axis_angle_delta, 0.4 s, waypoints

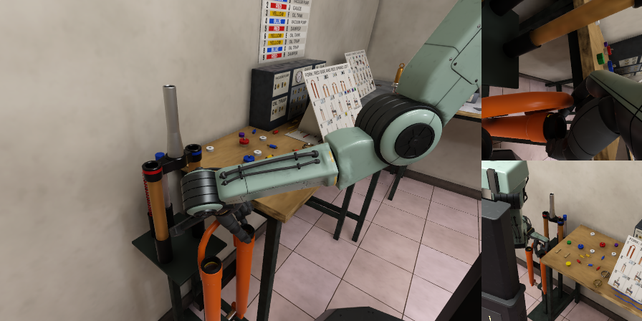R 489 78 141, -43 -26 -86, 51 -86 0, 26, tips 20 25 149, 20 87 150, 8 54 76, -14 52 67. Base. Camera 300 551 622, 35 -80 -48, -91 -42 3

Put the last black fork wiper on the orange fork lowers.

position: 0.0 0.0 -0.8; rotation: 0.58 -0.75 0.32 0.6; gripper: 1.0; thumb: 0.1 1.3 -0.2; index: 0.2 -1.3 -0.2; middle: 0.0 -0.1 0.1; ring: 0.0 -0.1 0.1
